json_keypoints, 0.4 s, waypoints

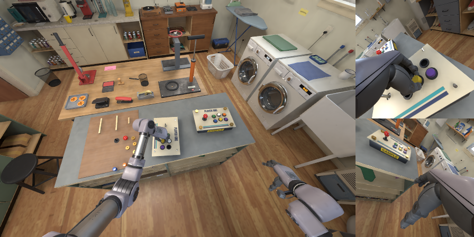R 399 -420 194, 0 0 -100, 100 0 0, 96, tips 15 -12 123, 26 105 124, 5 106 125, -16 106 122, -40 102 103. L 519 178 75, 0 0 -100, -21 98 0, 16, tips 15 -30 124, 22 -61 125, 5 -61 125, -12 -43 55, -28 -40 50. Base. Head 11 57. Camera 228 14 855, 53 11 -84, 20 -98 0
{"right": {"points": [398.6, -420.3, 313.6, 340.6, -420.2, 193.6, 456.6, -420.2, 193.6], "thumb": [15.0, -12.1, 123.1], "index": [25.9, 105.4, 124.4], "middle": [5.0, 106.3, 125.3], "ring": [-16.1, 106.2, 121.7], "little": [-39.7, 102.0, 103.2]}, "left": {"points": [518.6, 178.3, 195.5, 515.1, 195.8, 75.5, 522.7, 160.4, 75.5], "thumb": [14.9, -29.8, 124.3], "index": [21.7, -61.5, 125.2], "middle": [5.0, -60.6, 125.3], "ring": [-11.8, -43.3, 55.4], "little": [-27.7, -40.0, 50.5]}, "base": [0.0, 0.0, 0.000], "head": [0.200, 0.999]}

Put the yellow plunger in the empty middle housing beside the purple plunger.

{"right": {"points": [398.4, -420.6, 313.7, 340.4, -420.5, 193.7, 456.4, -420.5, 193.7]}, "left": {"points": [518.6, 179.2, 194.4, 514.6, 198.4, 74.4, 523.1, 159.7, 74.4], "thumb": [14.9, -28.6, 124.3], "index": [21.8, -63.7, 125.3], "middle": [5.0, -62.8, 125.4], "ring": [-11.7, -43.3, 55.3], "little": [-27.5, -40.1, 50.4]}, "head": [0.197, 1.000]}
